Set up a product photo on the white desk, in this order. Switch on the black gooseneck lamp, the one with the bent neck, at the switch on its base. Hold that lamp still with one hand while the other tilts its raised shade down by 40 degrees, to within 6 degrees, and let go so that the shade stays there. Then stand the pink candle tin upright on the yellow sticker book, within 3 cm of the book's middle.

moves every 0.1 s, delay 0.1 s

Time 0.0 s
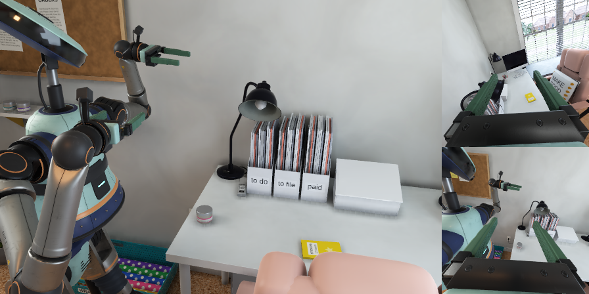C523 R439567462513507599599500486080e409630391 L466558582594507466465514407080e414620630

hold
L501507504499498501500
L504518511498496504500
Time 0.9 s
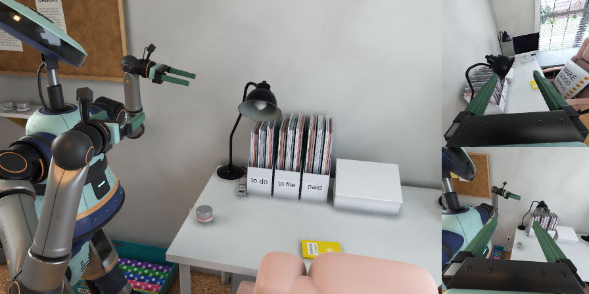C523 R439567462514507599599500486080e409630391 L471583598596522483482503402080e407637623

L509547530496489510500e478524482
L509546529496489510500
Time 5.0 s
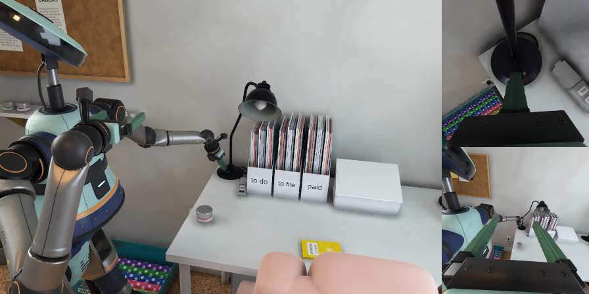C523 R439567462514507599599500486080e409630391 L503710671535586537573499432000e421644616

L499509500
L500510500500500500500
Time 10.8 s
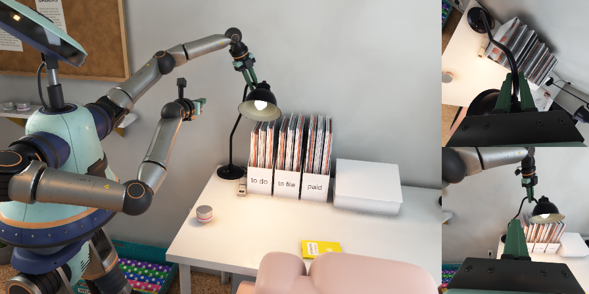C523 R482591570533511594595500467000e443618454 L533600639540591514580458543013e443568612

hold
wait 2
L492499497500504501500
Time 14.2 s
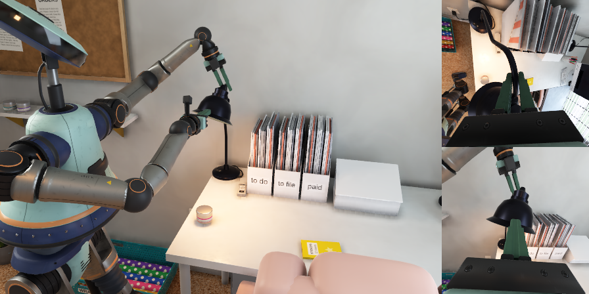C523 R485606582533504594595500467000e442621461 L505601630541591494591459498013e424590630

R503521504e498504503
R504518504e499501504
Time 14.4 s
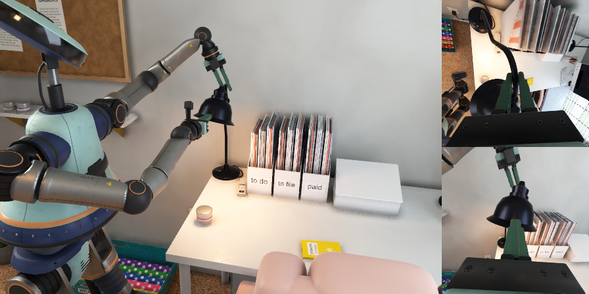C523 R486610583533504594594500467000e441622461 L505601630541591494591458498013e424590630

R503514504e500498503
R502508502e500498502
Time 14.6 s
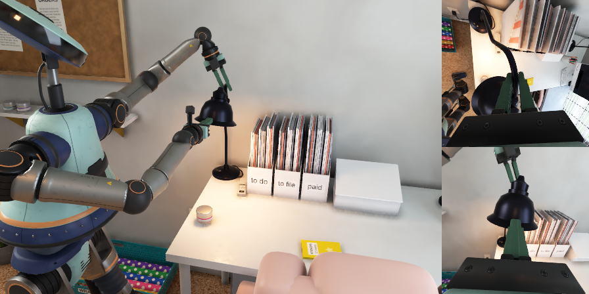C523 R487614584533504594594500467000e441623461 L505601630541591494591458498013e424590630

Re500499501
hold
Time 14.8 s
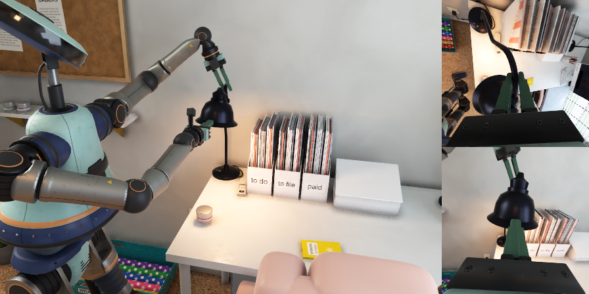C523 R488615584533504594594500467000e441622462 L505601630541591494591459498013e424590629

hold
R495497487
R491495473499501500500
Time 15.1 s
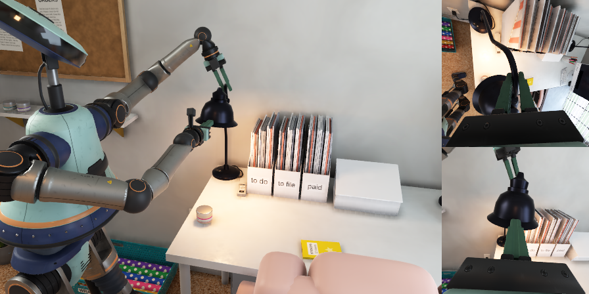C523 R488616584533504594594500467000e441622462 L505601630541591494591458498013e424590629

R490495458497503502500e495523466
R488496450495504503500e495518460 L500497499
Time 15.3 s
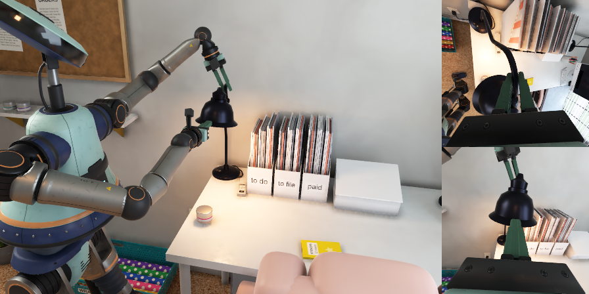C523 R486615579533505594594500467000e440627457 L505601630541591494591459498013e424590629

R488498445493505504500e495512457 L504497502500498500500
R489501445491506505500e496505458 L509498504500495500500
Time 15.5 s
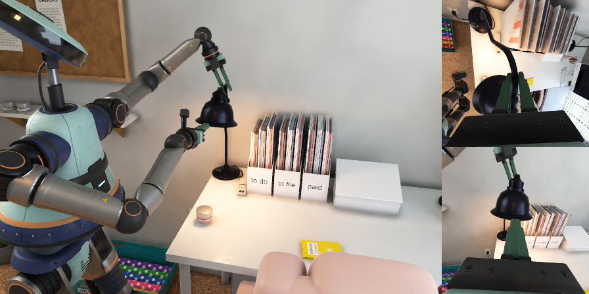C523 R483614568536509593593501464000e439631449 L505601630541591494591458498013e424590629

R490502444490507505500 L516498505500492499500
R490503444489507506500 L520499505500490499500
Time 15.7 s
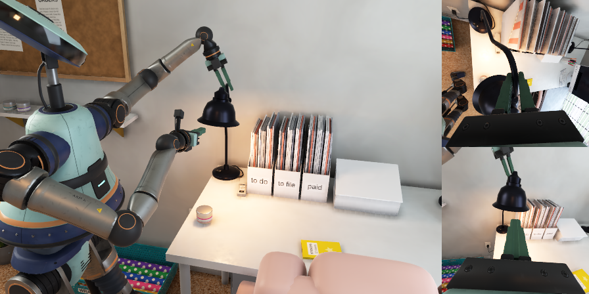C523 R481614557540516590591502460000e438633440 L507600631541591495591459501013e424587629

R490502445489507506500 L522499506501489500500
R490502445489507506500 L522499506501488500500
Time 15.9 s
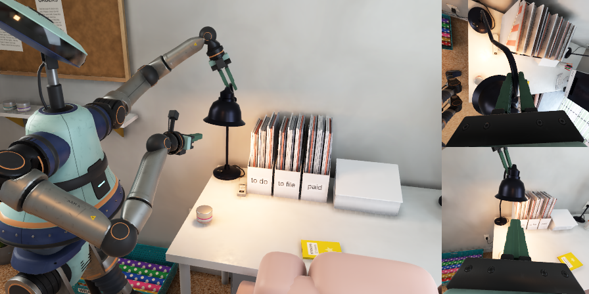C523 R478615544544525587589502454000e437632431 L511600631542591497591458508013e425583628

R490503444489507506500e492482459 L522499507501488500500
R489503445489506506500e490479459 L521499507500488499500
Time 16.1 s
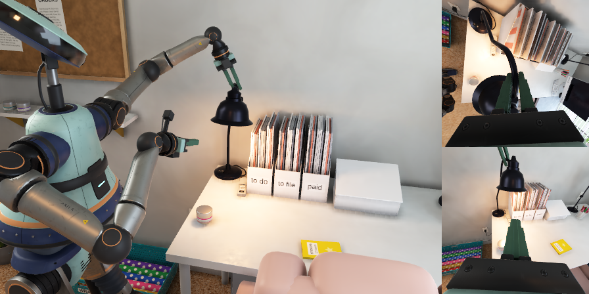C523 R476615533547533582586502450000e435630423 L516600632542591501590459516013e428577625

R490502449490506505500 L521499508500488499500
R491502455491505505500 L521499510500488500500
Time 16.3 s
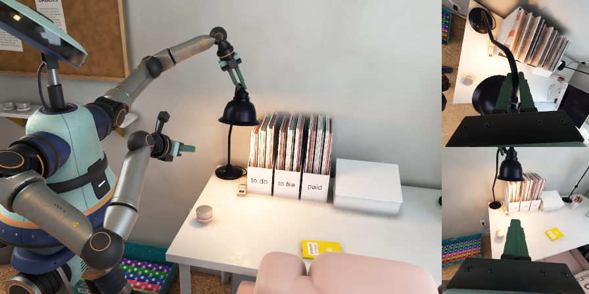C523 R473616521549541576584501445000e432626414 L521600634541591505588459523013e431573623

R493501466493504504500 L520498511500488500500
R495501476495503503500 L519498510501488499500
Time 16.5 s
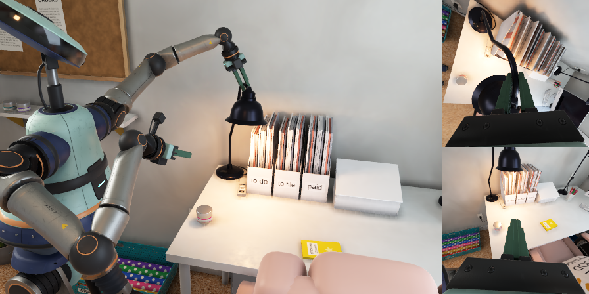C523 R471617511551548571581500442000e430623407 L525600635541591508586459530013e435570619

R497501488 L516498508501490499500
L511498506500492500533
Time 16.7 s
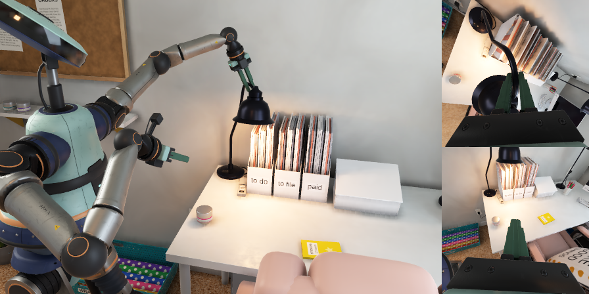C523 R470617505552552568580500440000e427621403 L530600638540591512582458538013e442568613

L506498504
L502500502
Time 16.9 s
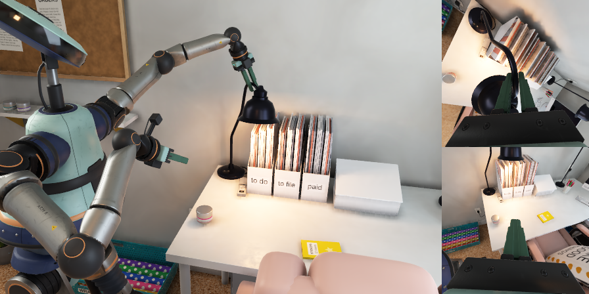C523 R470617504552552568580500440000e427621403 L532600638539591514581459542018e443567611

hold
L500501500
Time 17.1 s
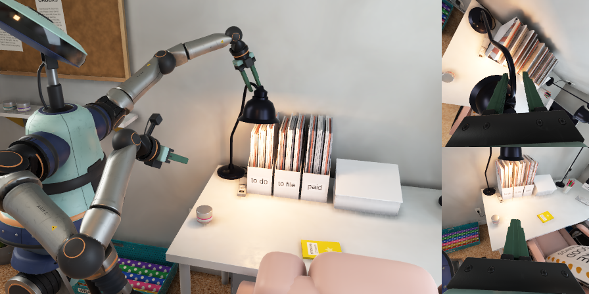C523 R470617504551552568580500440000e427621403 L533600639539591514580459543036e445567610

hold
hold
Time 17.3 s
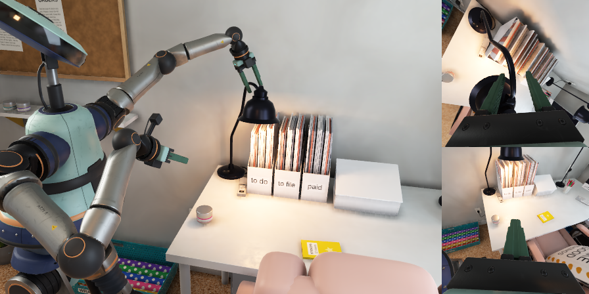C523 R470617505551552568580500440000e427621403 L533600639539591514580459543046e445567610

hold
L494489498501500499500
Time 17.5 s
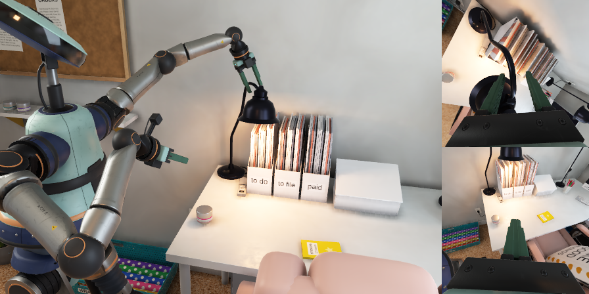C523 R470617505551552568580500440000e427621403 L533600639539591514580459543046e444567611

L488478495501501499500
L481473491501507500500
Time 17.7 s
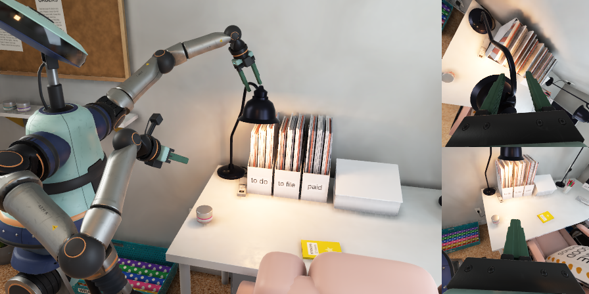C523 R470617505551552568580500440000e427621403 L531597638540590515580458542046e443566611

L478476487501514501500
L479485486502518501500
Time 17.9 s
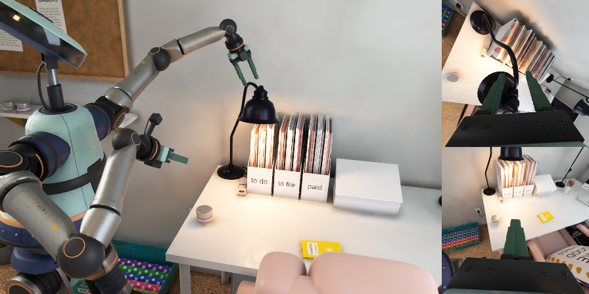C523 R470617505551552568580500440000e427621403 L527591636541590513583457536046e440564613

L482494487502519501534
L485501488502519501500e486513514
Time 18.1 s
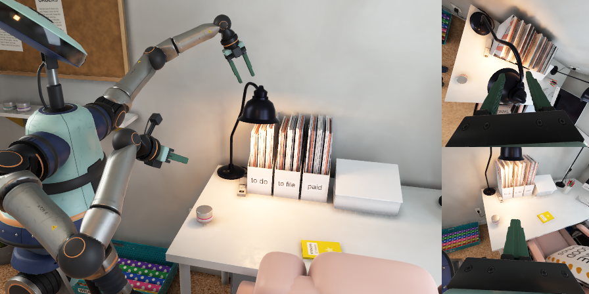C523 R470617505551552568580500440000e427621403 L523588633542590509587457524046e435564615

L486504488502519501500
L487506488502519500500
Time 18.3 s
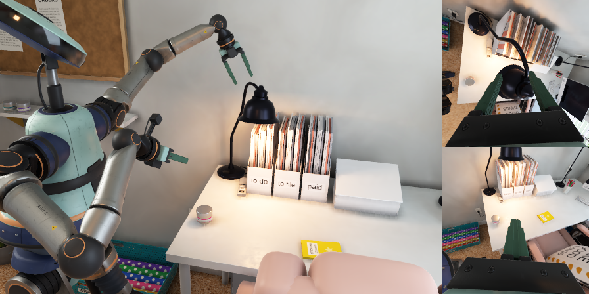C523 R470617505551552568580500440000e427621403 L519589630543590504590457510063e432567619

L487506489502519500500
L488507489502519500500
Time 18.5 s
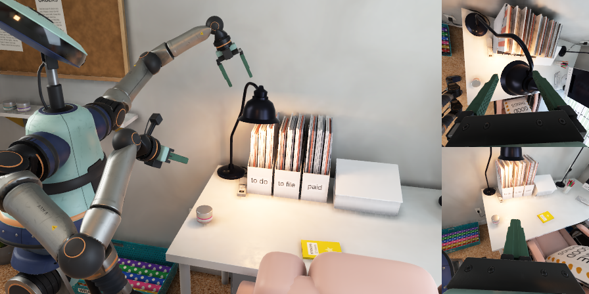C523 R470617505551552568580500440000e427621403 L517590628543590499590457496080e429570621

L489508489502519500500
L489509489502518499500
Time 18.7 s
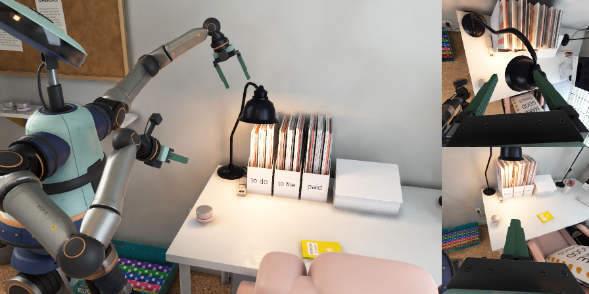C523 R470617505551552568580500440000e427621403 L514592625543590495588456483080e427573624

L489509490502518498500
L489510490502519497500
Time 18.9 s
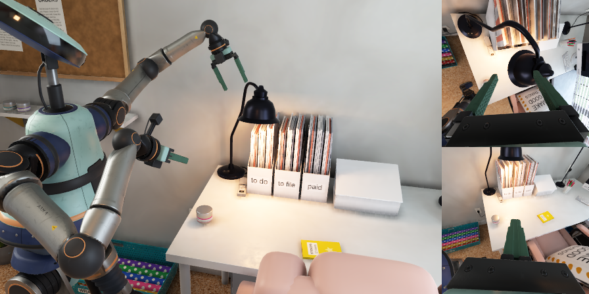C523 R470617505551552568580500440000e427621403 L512594623543590490585456470080e426577626

L491511490502519497500
L491512490502519497500
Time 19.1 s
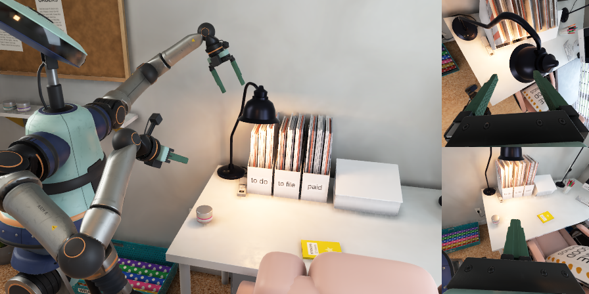C523 R470617505551552568580500440000e427621403 L509596621544589486578454458080e425582628

L491512490502518497500
L491512491502518496500
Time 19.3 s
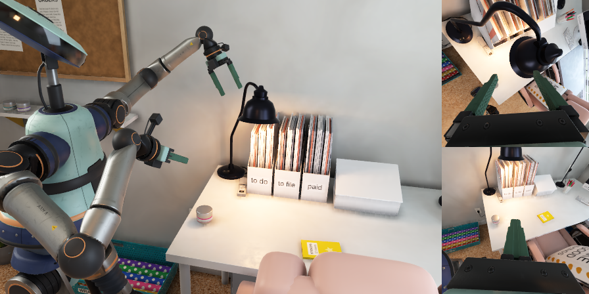C523 R470617505551552568580500440000e427621403 L507598619544588481570453446080e424587629

L491512490502519496500
L491513490502518496500
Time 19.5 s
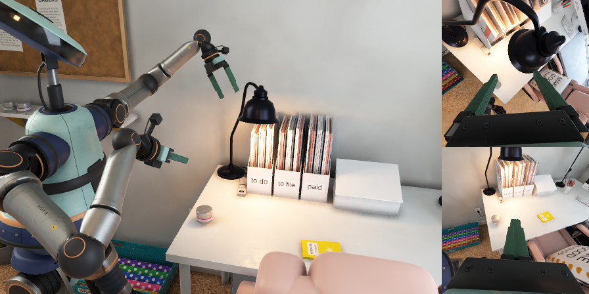C523 R470617505551552568580500440000e427621403 L505601617544587476561452437080e424593630

L491513490502518496500
L491512491502518495500
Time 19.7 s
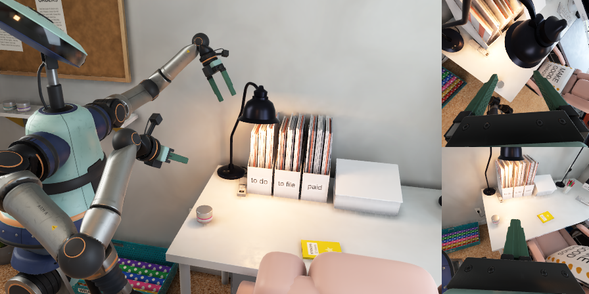C523 R470617505551552568580500440000e427621403 L504604615544585472550451429080e425599630

L491512491503518495500e500524498
L491513490503518494500e499522498
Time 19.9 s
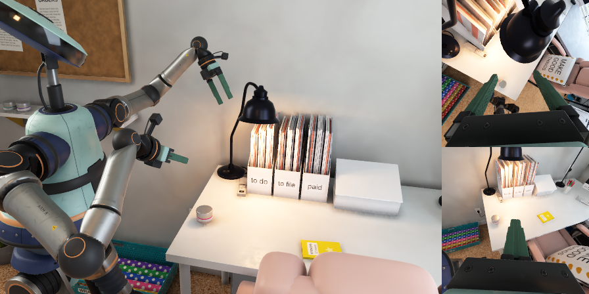C523 R470617505551552568580500440000e427621403 L502606613543584467537450422080e425604630

L491513490502518494500
L491512491502518493500e497521497
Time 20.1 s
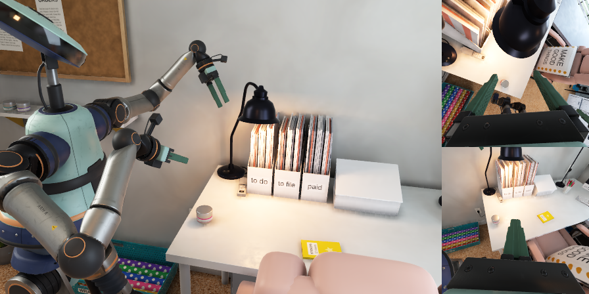C523 R470617505551552568580500440000e427621403 L500609611542583463524451416080e425609629

L491511491502517492500e493516499
L491512490502517492500e489514500
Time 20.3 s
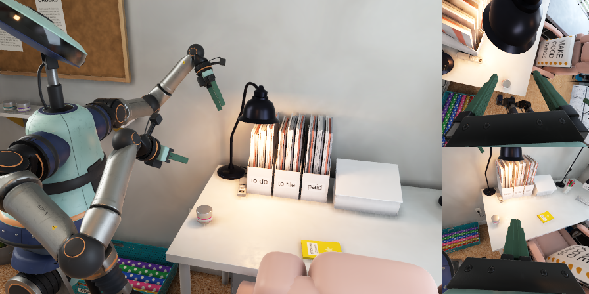C523 R470617505551552568580500440000e427621403 L498611609542581459510451413080e425614628

L491512490502517492500e488513500
L491512490501517492500e487511500
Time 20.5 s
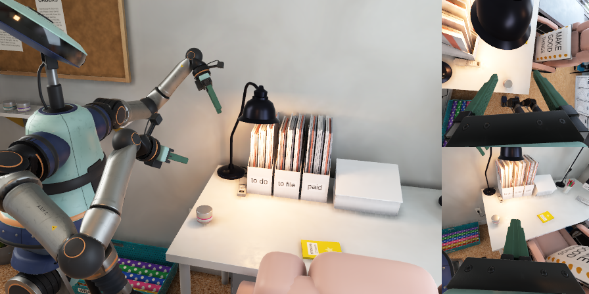C523 R470617505551552568580500440000e427621403 L496614607542579455496452412080e422617628

L491512490501517492500e488512499
L491512490502517491500e487512499
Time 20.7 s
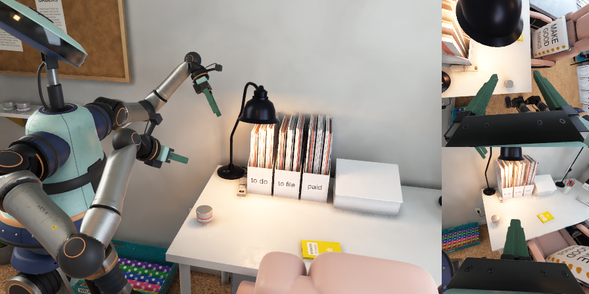C523 R470617505551552568580500440000e427621403 L494617605541577450482454413080e419620628

L490513490502517490500e488513498
L490513491502516490500e488512498
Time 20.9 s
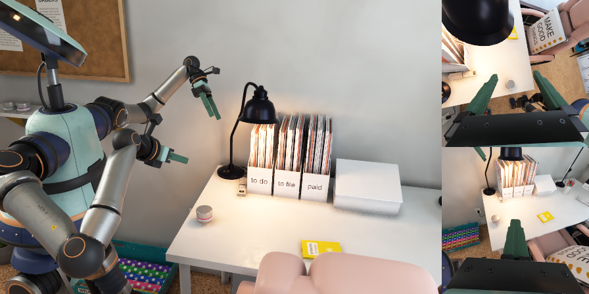C523 R470617505551552568580500440000e427621403 L491619603540575447468457416080e417623628

L490513490502516490500e487511498
L490513490501516490500e488512497
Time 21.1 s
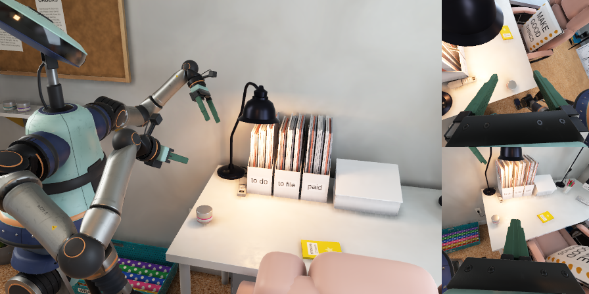C523 R470617505551552568580500440000e427621403 L489622601539572443455461420080e414625628

L490514490501516489500
L490514490501515489500e487514495
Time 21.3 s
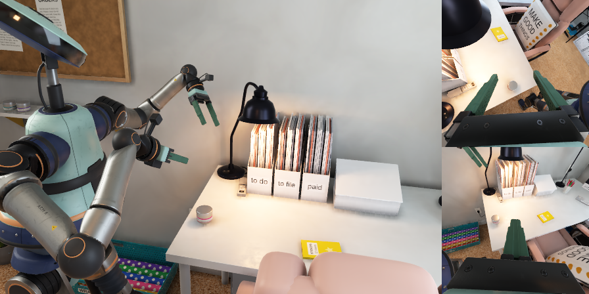C523 R470617505551552568580500440000e427621403 L487625598537570439442466426080e411628627

L489514489501515489500e485511496
L488514489501515488500
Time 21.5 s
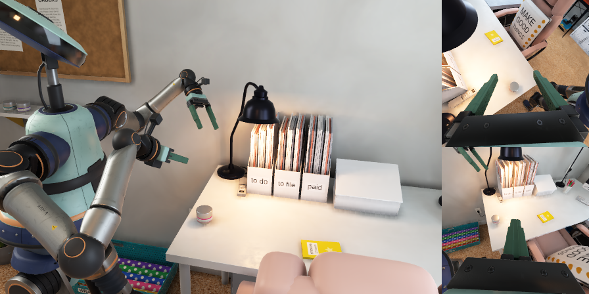C523 R470617505551552568580500440000e427621403 L485628596536567435432472433080e409631626

L489514489501514488500
L489515489501514488500e486512493
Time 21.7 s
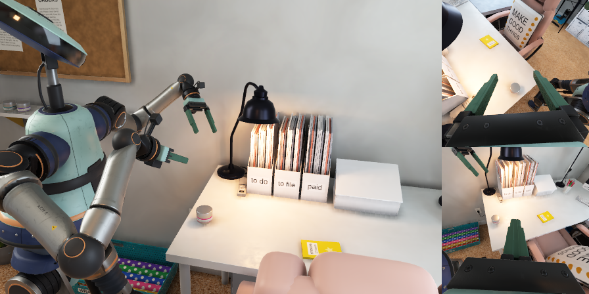C523 R470617505551552568580500440000e427621403 L482631594535564432423479440080e406634625

L489515489501514488500e484508495
L489513490501513489500
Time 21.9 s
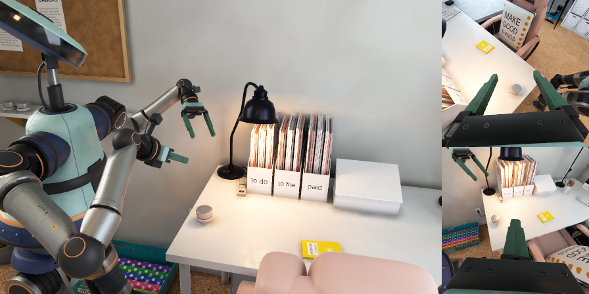C523 R470617505551552568580500440000e427621403 L480635591534562429415487449080e403637623

L491511491501512490500
L493508494500509493500
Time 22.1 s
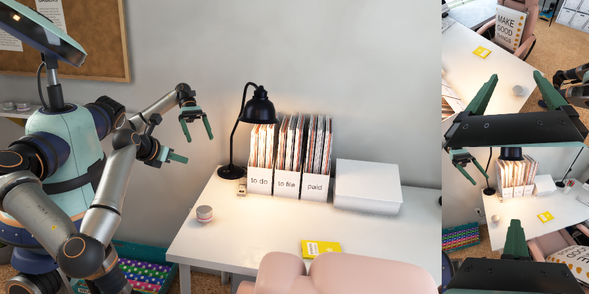C523 R470617505551552568580500440000e427621403 L478637589532559426410495457080e400639622

L495506496500506495500
hold
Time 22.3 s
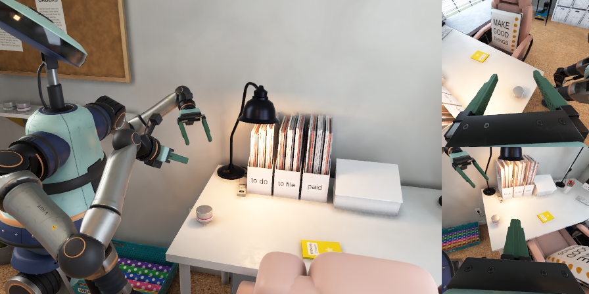C523 R470617505551552568580500440000e427621403 L476639588530558424407499462080e399641620

hold
hold
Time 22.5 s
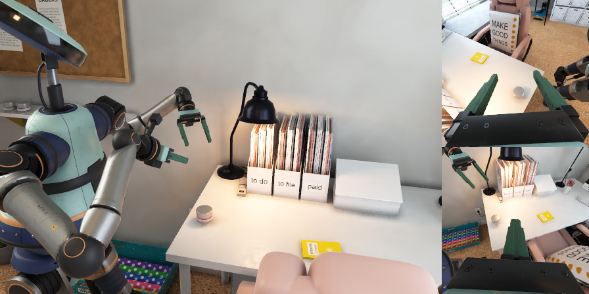C523 R470617505551552568580500440000e427621403 L476639588530557424407501464080e399642620

R500501500 L500501500
R500504500e501502500 L500505500e500504500
R500509500e501507500 L500510500e500509500
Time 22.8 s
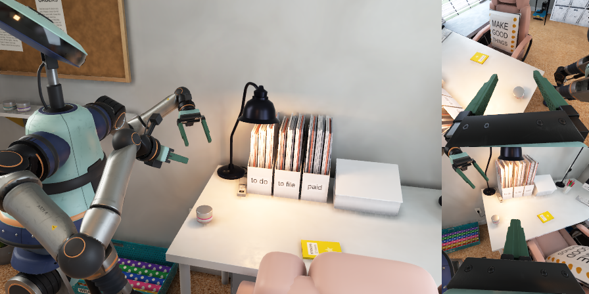C523 R470617505551552568580500440000e427621403 L476639588530557424407500463080e399642620

R500514500e501513500 L500514500e500515501
R500518500e501518501 L500518500e500518501
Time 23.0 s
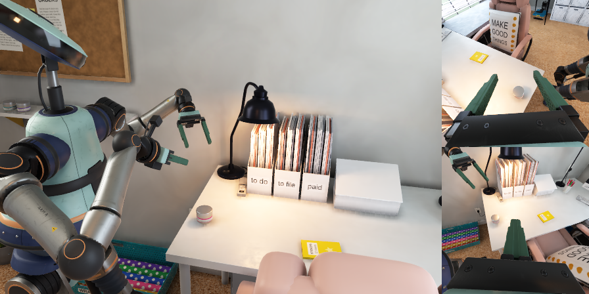C523 R470619505551552568580500440000e427622403 L476642588530557424407500463080e399644620

R500522500e500522501 L500522500e500522500
R500526500e499524500 L500525500e499523499
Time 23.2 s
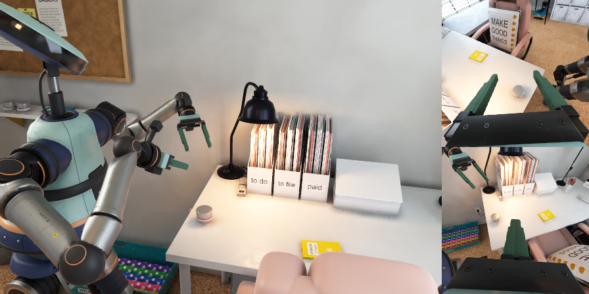C523 R470623505551552568580500440000e427626403 L476646588530557424407500463080e399648620

R500529500e498526500 L500528500e498525498
R500525500e499524500 L500525500e499523499
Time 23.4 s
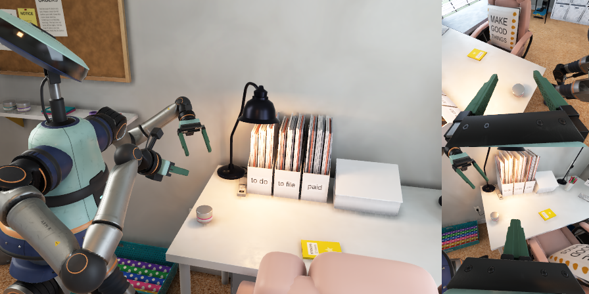C523 R470629505551552568580500440000e427632403 L476651588530557424407500463080e398653620

R499521500e501522501 L500522500e500522500
R500521500e501522501 L500522500e500522500
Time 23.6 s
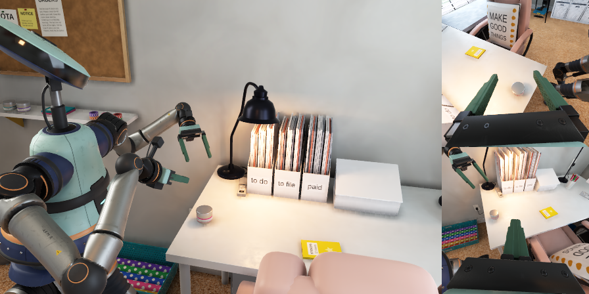C523 R470634505551552568580500440000e427637403 L476657588530557424407500463080e398658619

R500523500e500522501 L500523500e500523500
R500523500e500522500 L500522500e500522500
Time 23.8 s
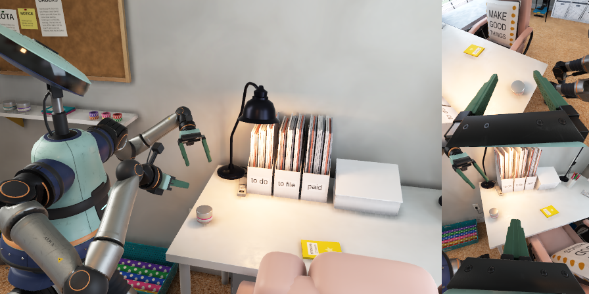C523 R470639504552552568580500440000e427642403 L476661588530557424407500463080e398663620

R500522500e500521500 L500521500e500522500
R500521500e501521501 L500520500e501521500
